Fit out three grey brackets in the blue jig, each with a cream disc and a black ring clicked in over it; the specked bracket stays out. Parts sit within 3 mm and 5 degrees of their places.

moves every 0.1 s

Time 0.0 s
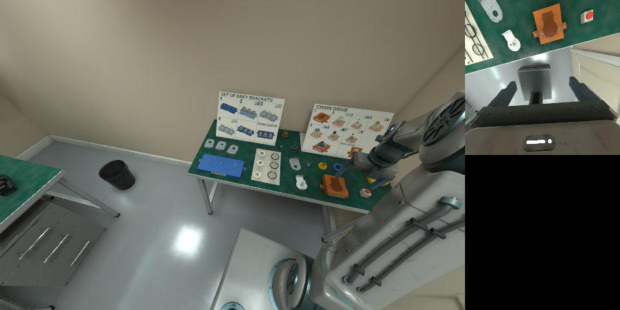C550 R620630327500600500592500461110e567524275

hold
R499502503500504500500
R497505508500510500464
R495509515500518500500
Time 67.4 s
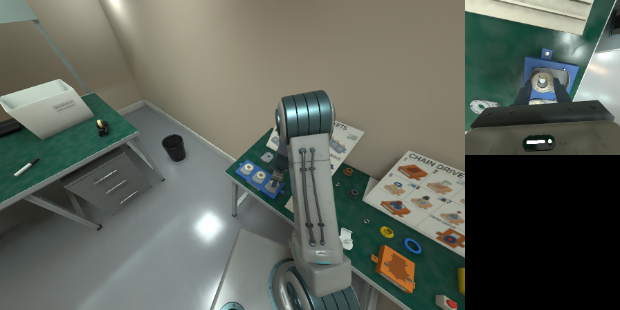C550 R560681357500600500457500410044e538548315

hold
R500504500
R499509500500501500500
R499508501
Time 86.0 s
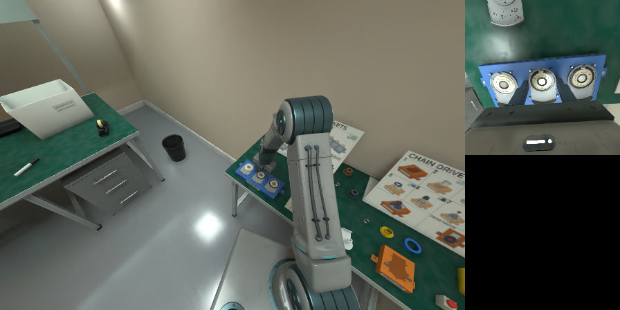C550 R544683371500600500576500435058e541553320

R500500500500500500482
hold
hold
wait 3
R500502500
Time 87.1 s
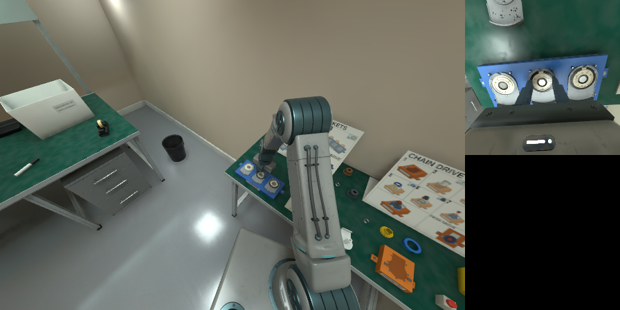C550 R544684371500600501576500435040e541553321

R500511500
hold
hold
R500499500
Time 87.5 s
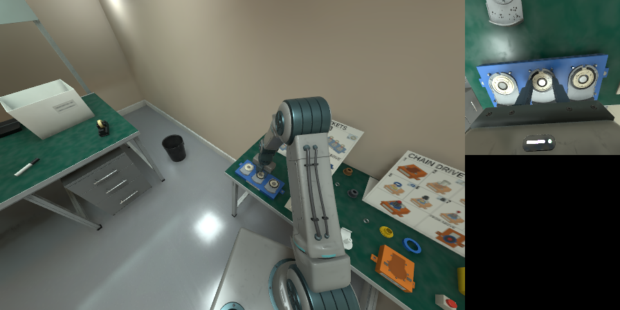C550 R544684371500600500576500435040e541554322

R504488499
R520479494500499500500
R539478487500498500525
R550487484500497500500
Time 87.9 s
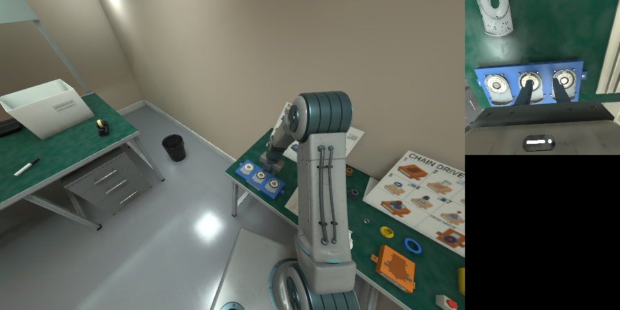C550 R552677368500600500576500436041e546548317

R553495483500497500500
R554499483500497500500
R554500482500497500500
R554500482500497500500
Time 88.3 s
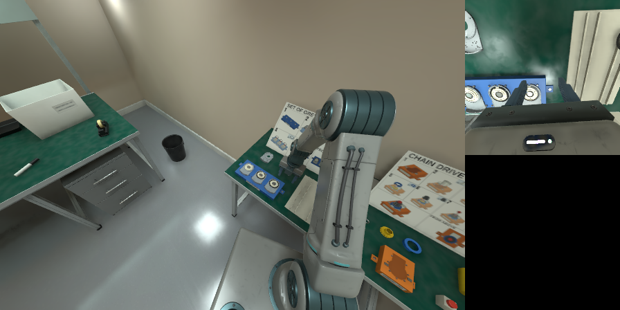C550 R575676360500600500579500439065e561545313

R554500483500497500500
R554499483500497500500
R554500483500497500500
R554500483
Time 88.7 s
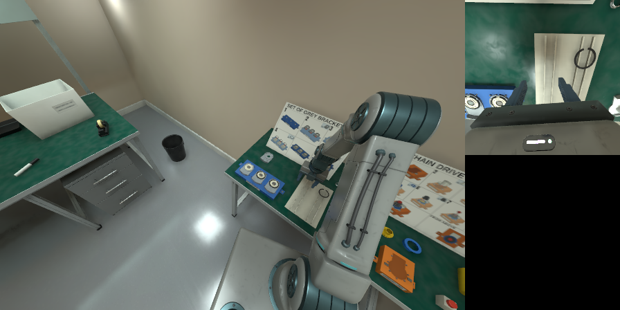C550 R601676352500600500582500443065e576545309

R553501483500498500500
R552506483500497500500
R548510484500497500500
R533514489
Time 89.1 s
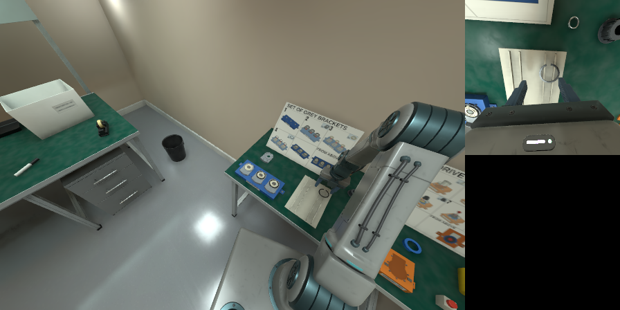C550 R622679345499600500584501446065e590548305

R517515494500499499500
R506512499
R501507500
hold
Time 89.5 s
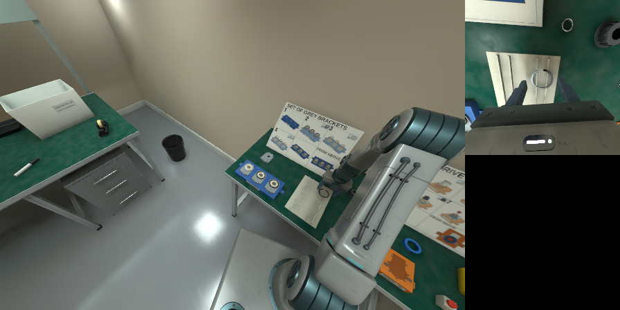C550 R624684344500600500585500447065e594552306

hold
R500500500
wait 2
R499507500
R499513499
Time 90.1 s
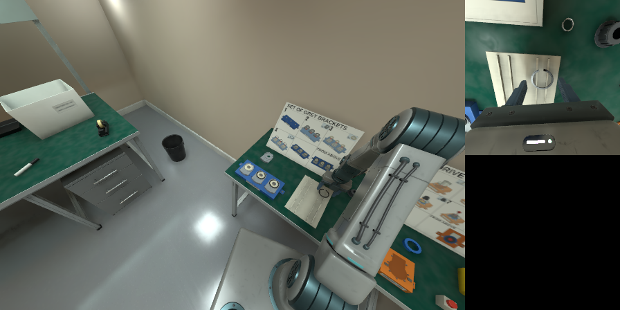C550 R624685344500600500585500447065e594553306

R499512499
R500507500
hold
hold
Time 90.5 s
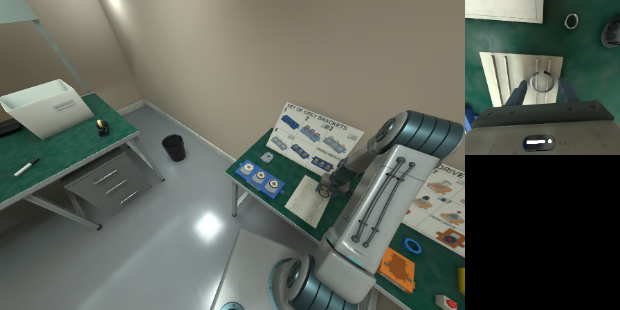C550 R624688344500600500585500447065e595555308

R500500500500500500480
hold
hold
hold
hold
R500500500500500500493
R500500500500500500504
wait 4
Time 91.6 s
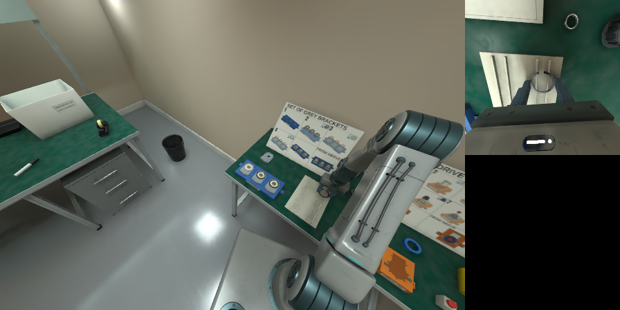C550 R624688344500600500585500447051e595555308

R499490500
R496479501
R483473507500501500500
R467474514500502500500
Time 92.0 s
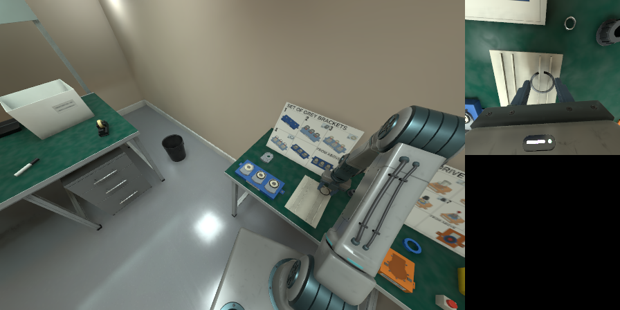C550 R621681345500600500584500446051e591550306

R456482519499502500500
R451492520499502500500
R451498521500502500500
R450500521500502501500
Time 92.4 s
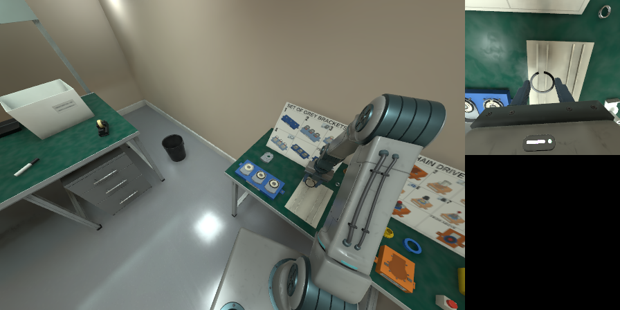C550 R601676353501600500583499444051e577546309

R449500520500502501500
R450500520500502500500
R450500521500502500500
R450500521500502500500
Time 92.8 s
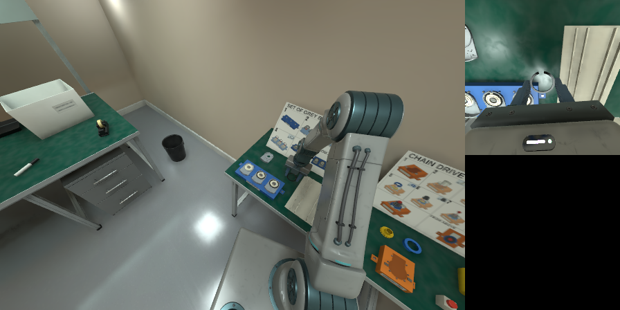C550 R580676362500600500581500441051e564547314

R450500521500502500500
R450500521500502500500
R450500521500502501500
R450500520500502501500
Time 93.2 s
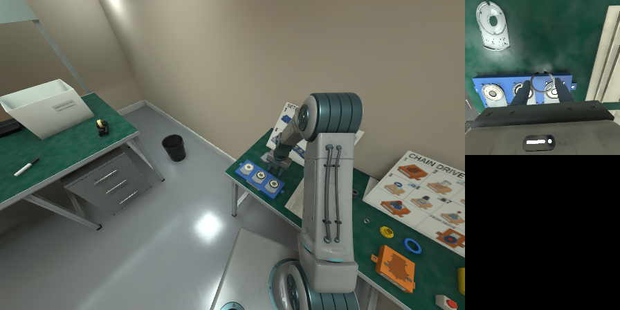C550 R558676372500600499579500439051e551549318

R450500520501502500500
R450501520501502500500
R452503520500503500500
R457505519
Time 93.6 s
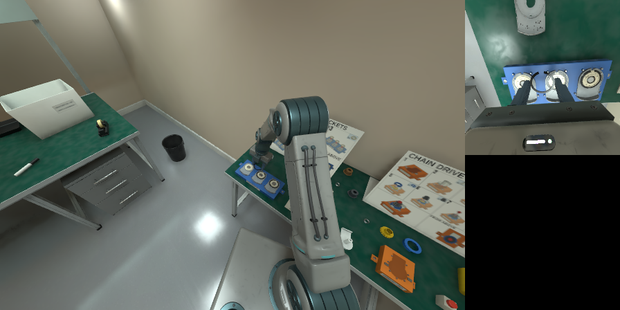C550 R537677380500600500577500436051e538554321

R468507514
R481508508501501501500
R493507503
R499505501500500500500
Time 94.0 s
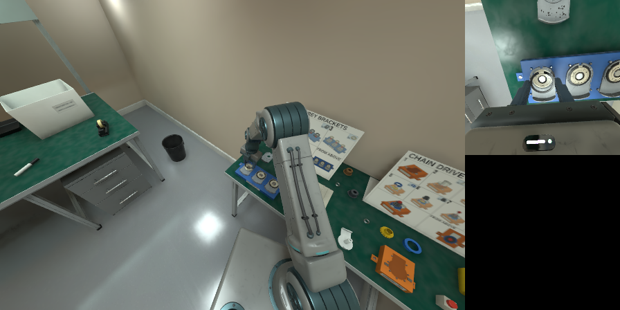C550 R527680385500600500576500435051e532559323

R500502500
hold
hold
hold
hold
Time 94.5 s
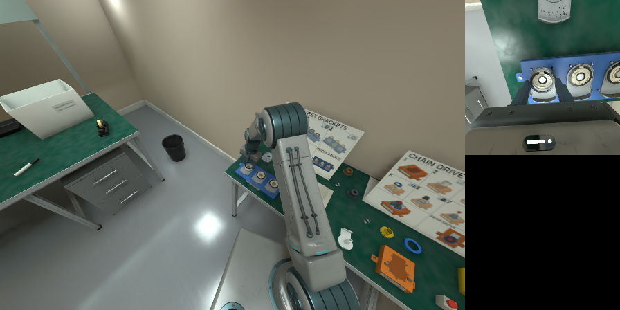C550 R527680385500600500576500435051e532559324

R500505499
R500509498500501500500
R500509499
R500505500
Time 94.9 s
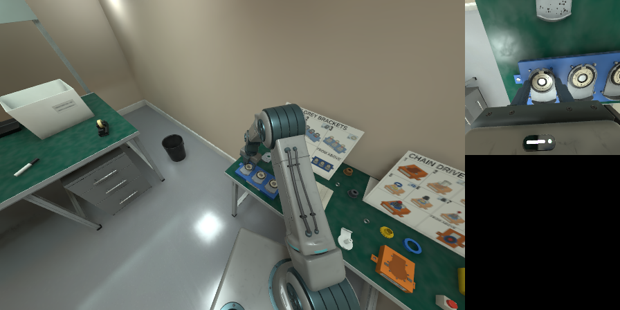C550 R527684384500600500575500434051e532561325

hold
hold
hold
R500500500500500500510
R500500500500500500507
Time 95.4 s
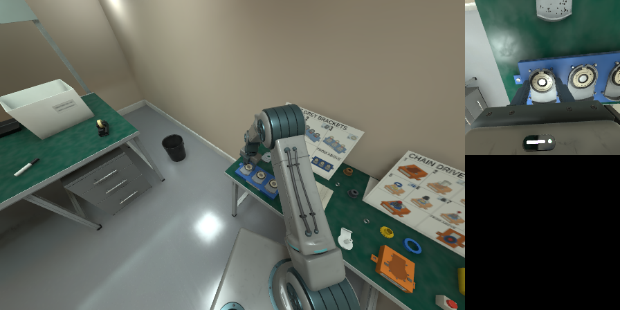C550 R527684384500600500575500434061e532561325

hold
hold
R500499500
R500497500
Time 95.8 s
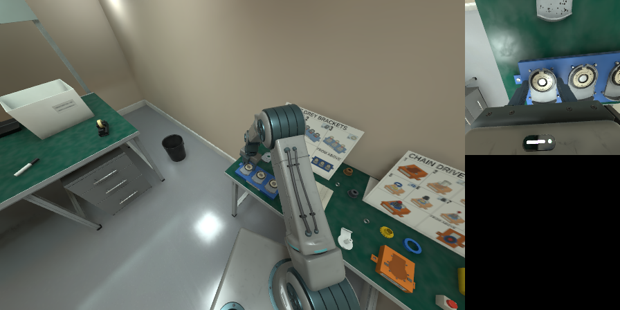C550 R527684384500600500575500434058e532561325

R501496500
hold
hold
R500500500500500500482
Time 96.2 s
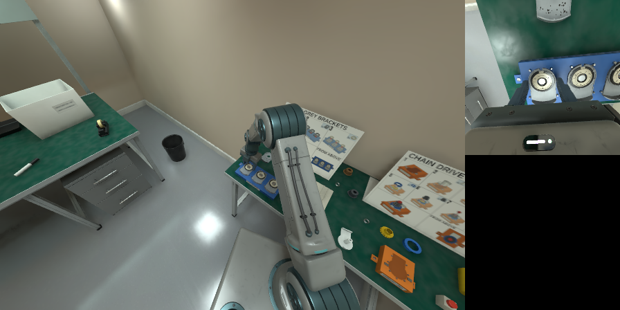C550 R528683384500600500575500434058e532560324

hold
hold
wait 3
R500502500
R500505500
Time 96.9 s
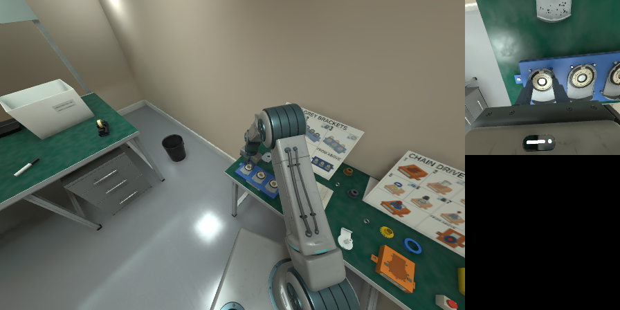C550 R527683384500600500575500434040e532561325

R500507500
R500507500
R500509500
R500511499
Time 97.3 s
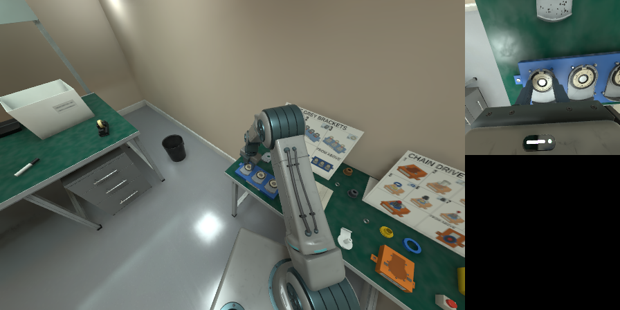C550 R527684385500600500575500434040e532561326

hold
R500511499
hold
hold
R500502499
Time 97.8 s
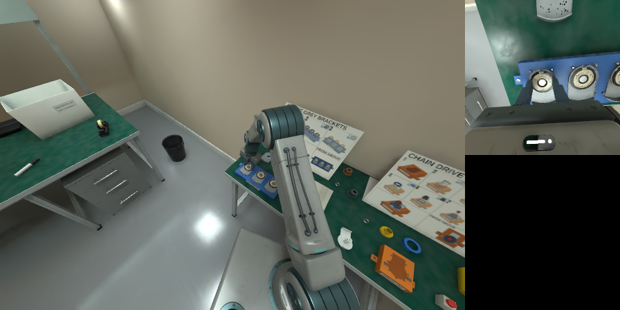C550 R527684385500600500575500434040e532562326

R500492499
R500473500
R500456500500500500540
R500450500500500500540
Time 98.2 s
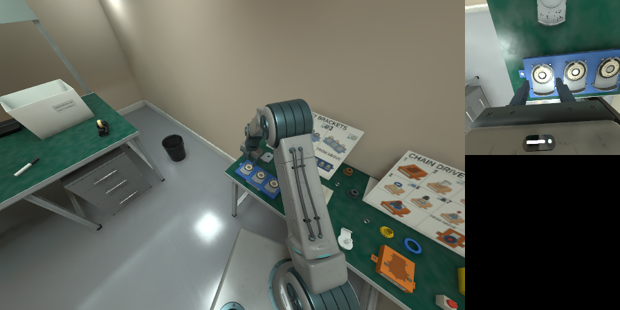C550 R527674385500600500575500434054e532555321

R500451500500500500540
R501454500500500500530
R501460500
R500471501
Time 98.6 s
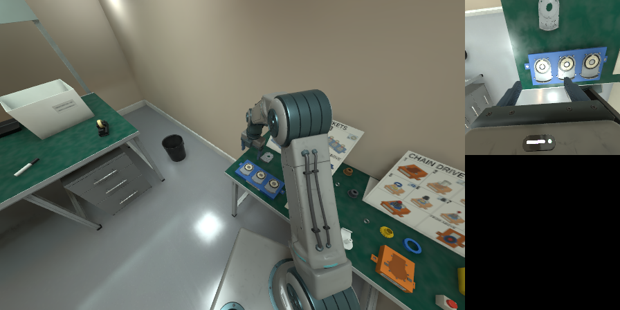C550 R527653384500600500575500434103e534546312

R500482500
R500492500
hold
R500500500
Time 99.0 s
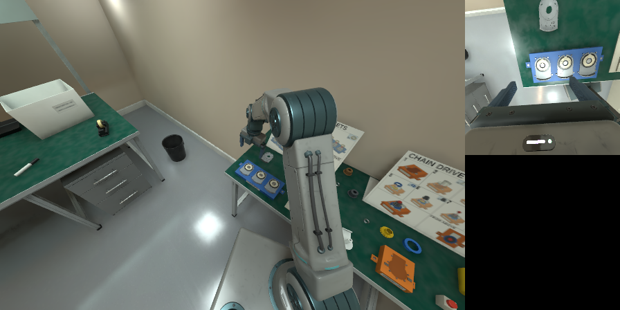C550 R527650384500600500575500434110e534544311

hold
hold
hold
hold
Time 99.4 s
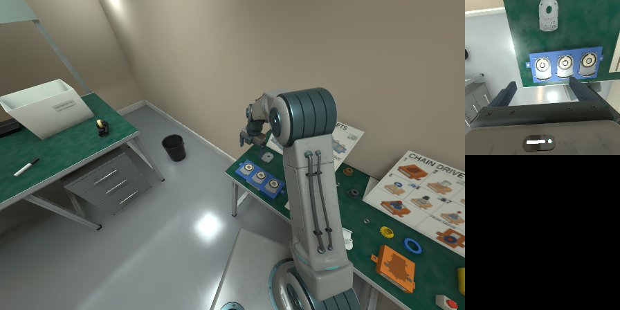C550 R527649384500600500575500434110e534544311

hold
hold
